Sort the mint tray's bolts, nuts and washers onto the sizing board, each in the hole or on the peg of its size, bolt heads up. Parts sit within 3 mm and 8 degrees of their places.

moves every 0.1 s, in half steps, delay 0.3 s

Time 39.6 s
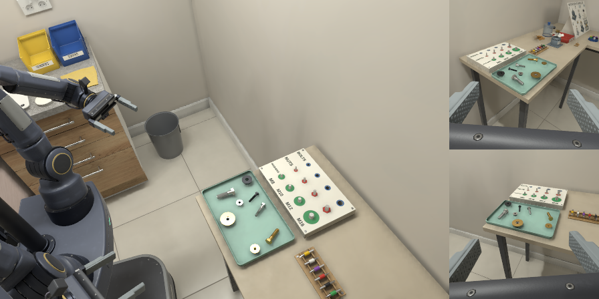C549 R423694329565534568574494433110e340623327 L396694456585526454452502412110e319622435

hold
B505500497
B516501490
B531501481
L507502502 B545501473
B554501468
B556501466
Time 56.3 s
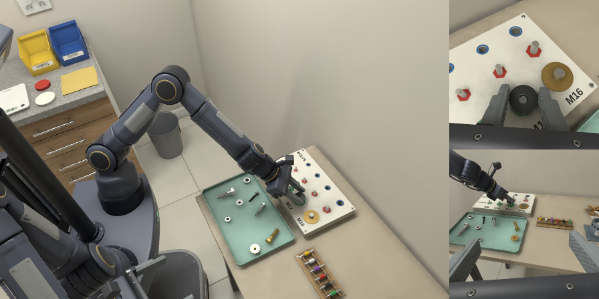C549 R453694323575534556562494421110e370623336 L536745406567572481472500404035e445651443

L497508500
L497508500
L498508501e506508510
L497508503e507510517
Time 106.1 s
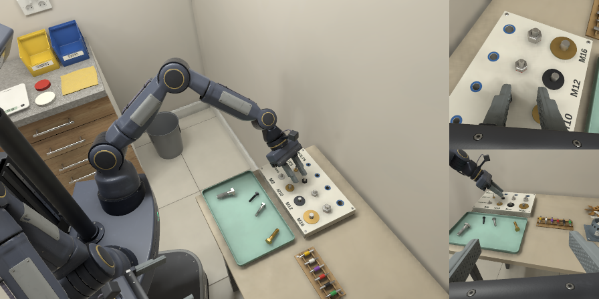C549 R453694324575534556562494421110e370623336 L536742421544572447423500436032e444657463

L455498476500558500500e521534503
L453500477498558501500
L453500477498558501500
L453500477498558501500
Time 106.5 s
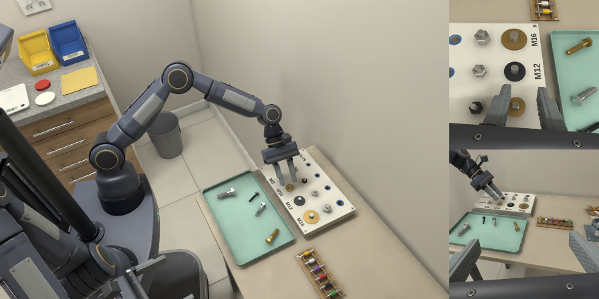C549 R453694324575534556562494421110e370623336 L526741416518572433404500474032e446662467

L452504479499556498500
L450510477499556498500
L450518477498556501500
L457526482498546501500
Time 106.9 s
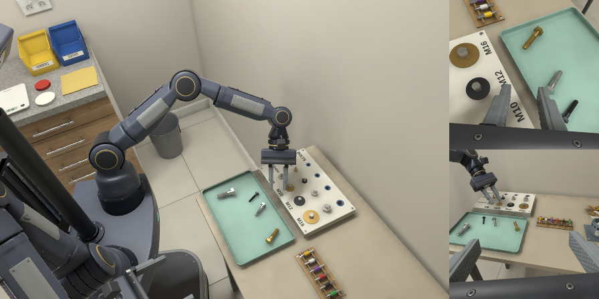C549 R453694324575534556562494421110e370623335 L516741411488571431401500517032e451669464

L466532485500532500500
L479524492500518500500
L490512495
hold
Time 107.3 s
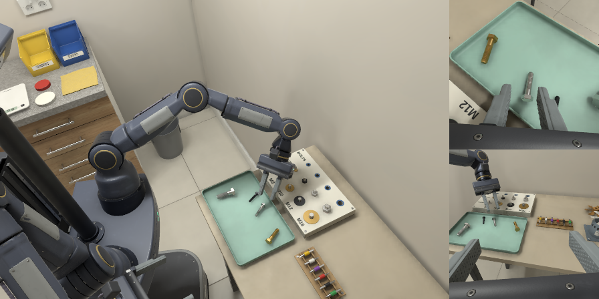C549 R453695324575534556562494421110e370623336 L506745406462571440416500554032e457676458

hold
L498512501500498500497
L500528503500496500500
L500534503
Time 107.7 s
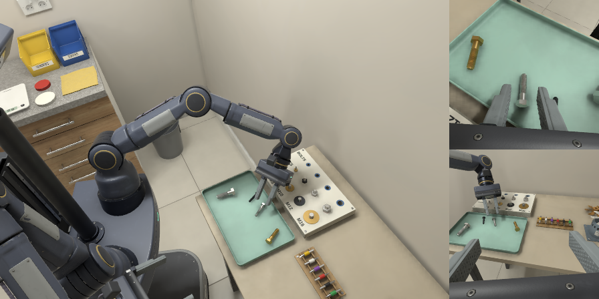C549 R453694324575534556562494421110e370623336 L504749405457570443420500560032e458678456

L498530501
L499518498
hold
hold
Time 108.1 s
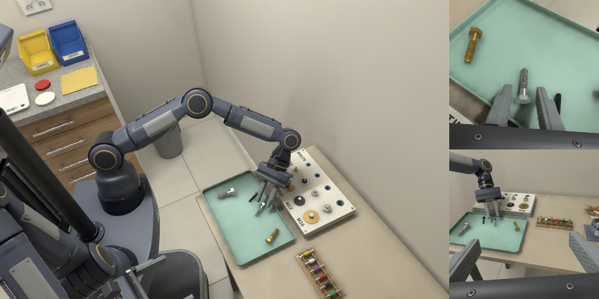C549 R453694324575534556562494421110e370623335 L504754406458570443419500559029e459680456

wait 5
L497498500
hold
hold
L497498500500500500471
hold
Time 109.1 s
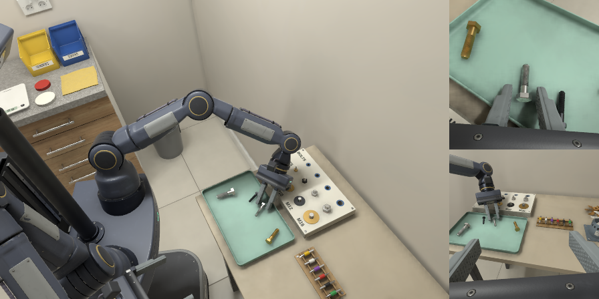C549 R453694324575534556562494421110e370623335 L504756405458570443419500559029e459681456

hold
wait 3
L498494501502500499500
L504474505502502496500
L512452508505506490500
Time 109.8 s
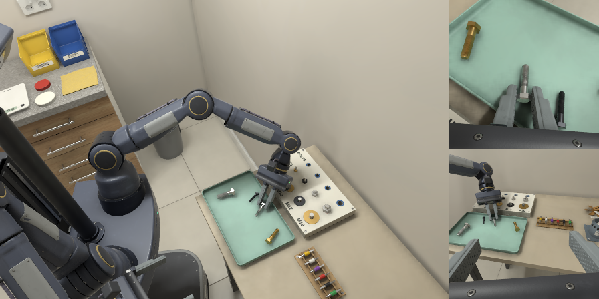C549 R453694324575534556562494421110e370623335 L504756405458570443419500559018e459681456

L529444515511514477500
L544452523516522464500
L549462526520524459500
L548470527520524456500
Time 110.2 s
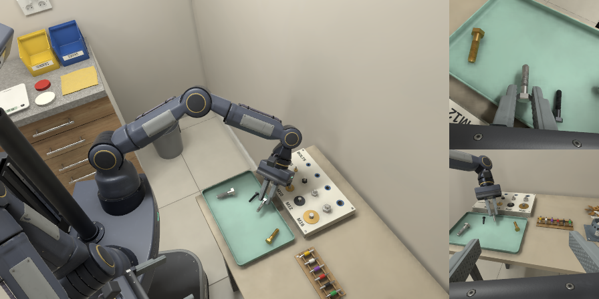C549 R453694324575534556562494421110e370623335 L506749407461575446421503562018e458678456

L547474526521526455500
L547474526521526455500
L544476525520526456500
L544478525520526456500
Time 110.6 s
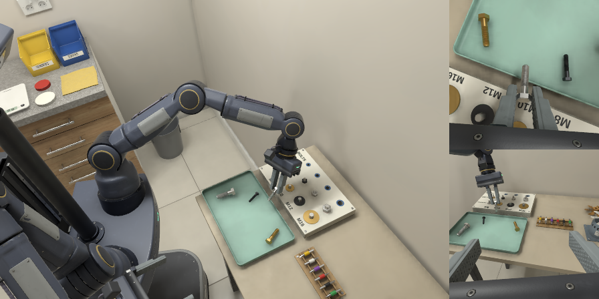C549 R453695324575534556562494421110e370623335 L517742412479591464437516576018e456670451

L544478525521526455500
L542476524521526455500
L544476525520526456500
L547478526518526457500
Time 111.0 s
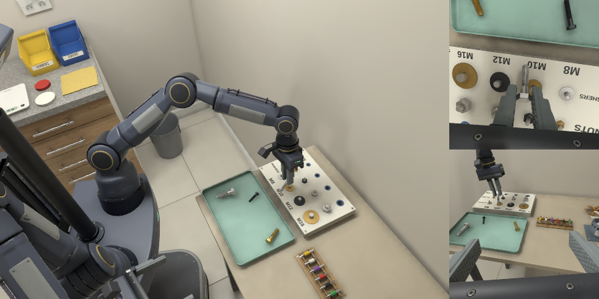C549 R453694324575534556562494421110e370623335 L527737418505598480460520589018e452661449

L552482529518526454500e483484515
L553490530518524454500e489492515
L558508532520524456500e501504510
L556524530518522460500
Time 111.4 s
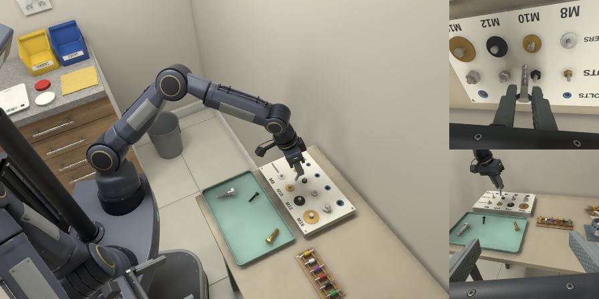C549 R453694324575534556562494421110e370623335 L537733423534594491485515598018e446654450

L545534524513518470500
L530536516508512479500
L514522509
hold
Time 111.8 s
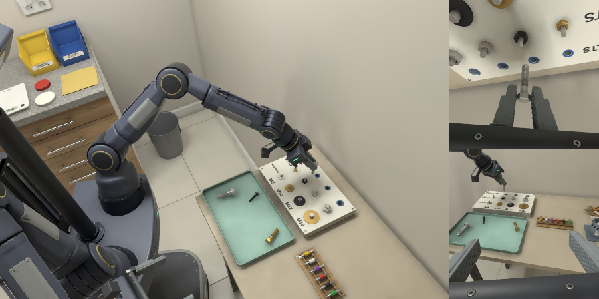C549 R453694324575534556562494421110e370623336 L550736430560580494506503600018e446654452

hold
hold
L497500500
L498502501
L498506504
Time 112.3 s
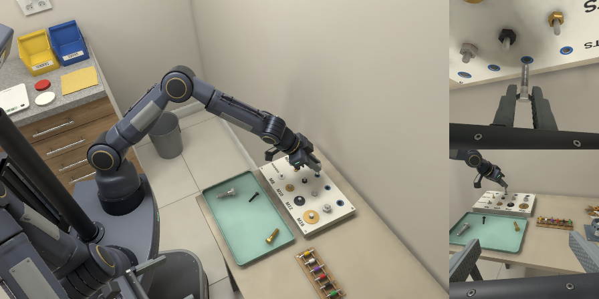C549 R453694324575534556562494421110e370623336 L553740431564576494509500600018e448657452

L498508504
L498508501
L497508500
L497510500
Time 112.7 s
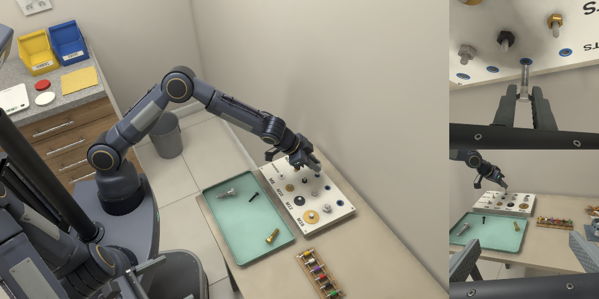C549 R453694324575534556562494421110e370623336 L553741432564576494509500600018e449658452

L497510500
L497510500
L497508500502500499500
L499508498
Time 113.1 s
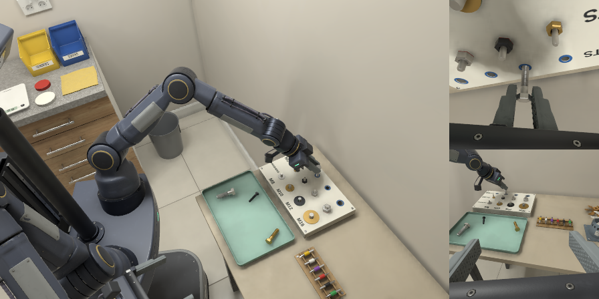C549 R453694324575534556562494421110e370623336 L553743432564576494509500600018e449659452

L500508500
L498508501
L498510501
L497510500
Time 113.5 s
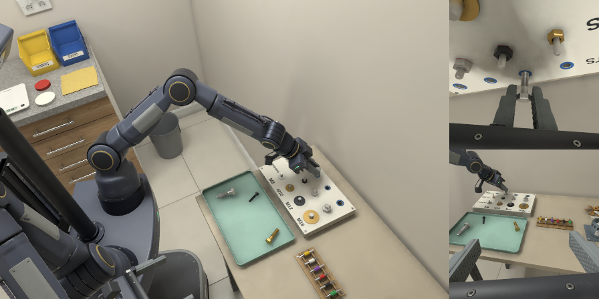C549 R453694324575534556562494421110e370623336 L553745431565576494509500600018e450659451

hold
hold
L497500500500500500522
hold
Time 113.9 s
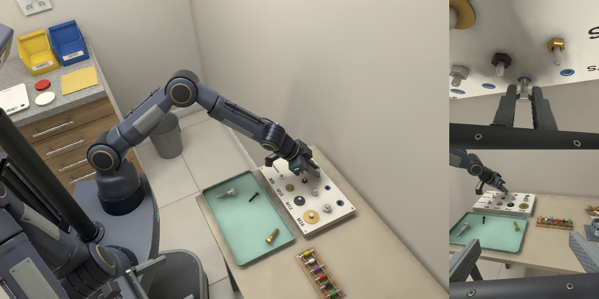C549 R453694324575534556562494421110e370623336 L553748432565576494509500600018e451660451

hold
hold
hold
hold
L497492500
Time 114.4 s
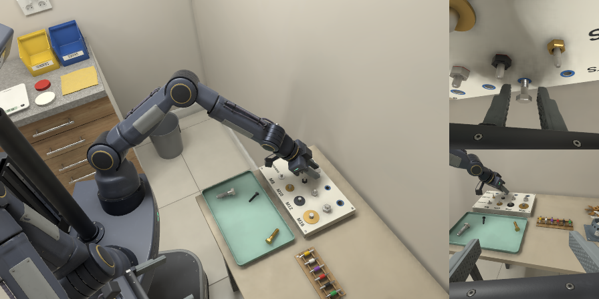C549 R453695324575534556562494421110e370623335 L553748431565576495509500600039e451660450

L486474499498500504500
L466456495498498513500
L434454492498494528500
L409464487496490544500
L400476487494488551500
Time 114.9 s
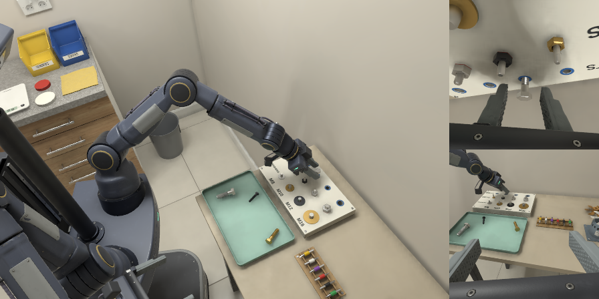C549 R453695324575534556562494421110e370623336 L552746431564577494509500600040e450659451

L400488487494490553500
L406494487494490556500
L409494487494488556500
L414496488495488555500
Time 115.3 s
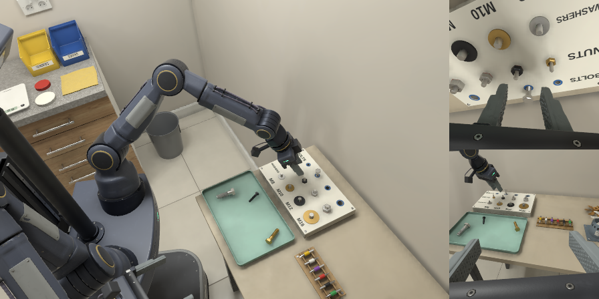C549 R453694324575534556562494421110e370623335 L535738429541591495501504600040e443651454

L417496488495490555500
L417500488492490555500
L414504488494488556500
L414514488494488556500
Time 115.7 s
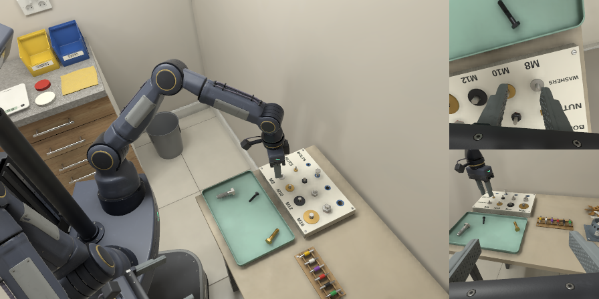C549 R453694324575534556562494421110e370623335 L516737427502600493491507599040e444652453

L414524488495488555500e528542507
L410532489494490553500
L407538489494490551500
L427538490498492537500
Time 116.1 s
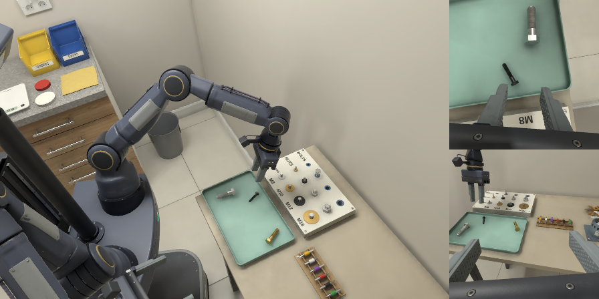C549 R453694324575534556562494421110e370623335 L498738424464592487480506598040e448657452

L451534493499496523500
L473520497
hold
L497500500500500500500
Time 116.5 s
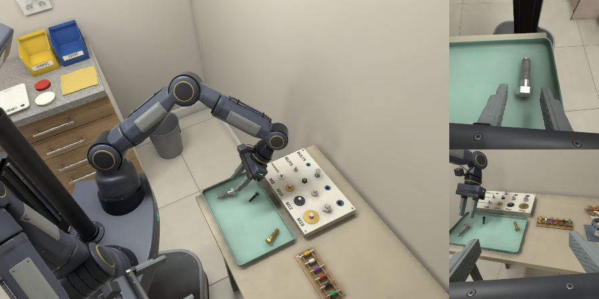C549 R453694324575534556562494421110e370623335 L480746421436574481472501596040e453665455

hold
hold
hold
L501512502
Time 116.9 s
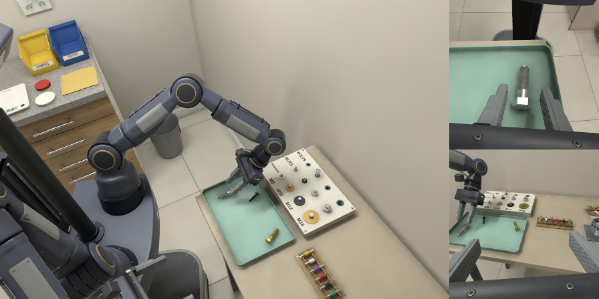C549 R453694324575534556562494421110e370623335 L477749421432571480471500596040e453666455

L503524500
L501530502
L498526501
L497514500
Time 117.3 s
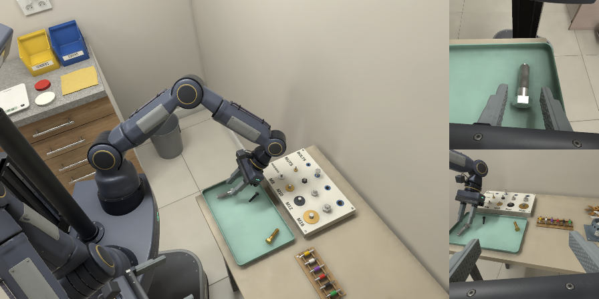C549 R453694324575534556562494421110e370623335 L477751421432571480471500596040e454667455

hold
hold
L500500500500498500460
hold
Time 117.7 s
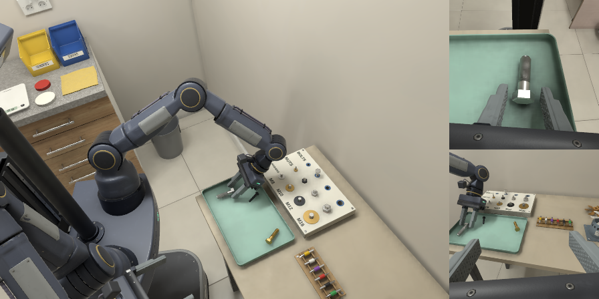C549 R453694324575534556562494421110e370623335 L477755421432571480471500596040e455670455

hold
L497498500
hold
hold
L500494500
